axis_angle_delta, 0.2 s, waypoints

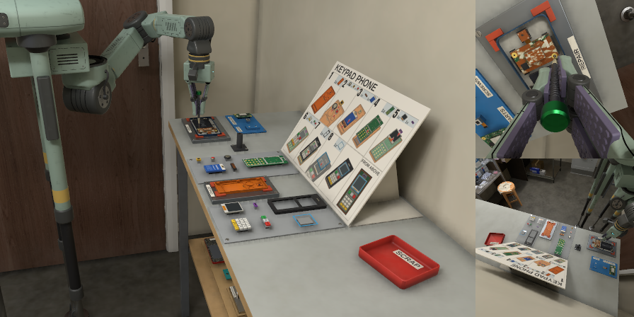R 541 -115 932, 0 0 -100, -81 59 0, 6. Base. Camera 32 -1436 1420, 40 81 -42, 90 -43 3

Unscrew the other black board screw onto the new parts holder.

position: -0.3 0.1 -0.3; rotation: 0.01 0.01 1.00 30.5; gripper: 0.0
base: 0.0 0.0 0.0
